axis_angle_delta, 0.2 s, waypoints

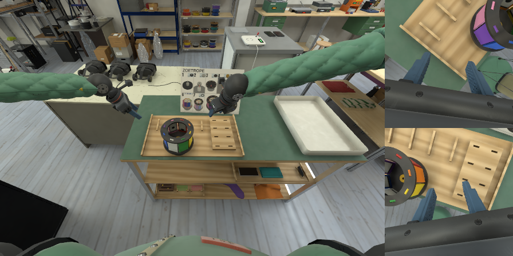R 670 -105 262, 37 21 -91, 50 -87 0, 48. L 704 288 228, 21 -40 -89, -88 -47 0, 64. Base. Head 0 48. Camera 143 3 743, 66 0 -75, 1 -100 0

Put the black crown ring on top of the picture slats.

done
